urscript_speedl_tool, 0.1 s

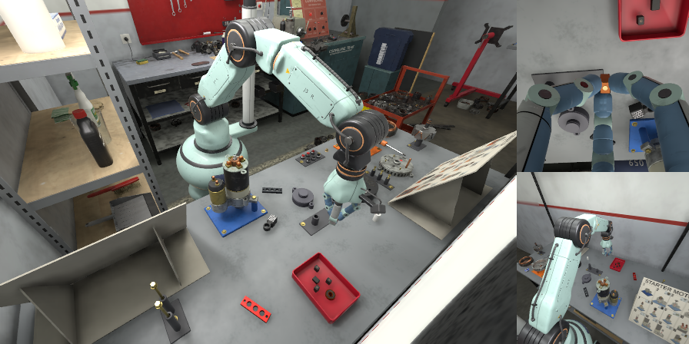R 200 483 389, 1 100 -1, -100 1 1, 7, tips 0 -10 147, 12 8 147, -9 5 146. Base. Camera 658, -1 65 76, 100 1 0

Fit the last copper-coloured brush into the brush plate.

speedl(in_tool([-0.110, 0.171, -0.114, -0.01, 0.04, -0.04]), a=5)
rq_move(255)
set_thumb([0.000, 0.000, 0.000])
set_index([0.000, 0.000, 0.000])
set_middle([0.000, 0.000, 0.000])
set_base([0.000, 0.000, 0.00])
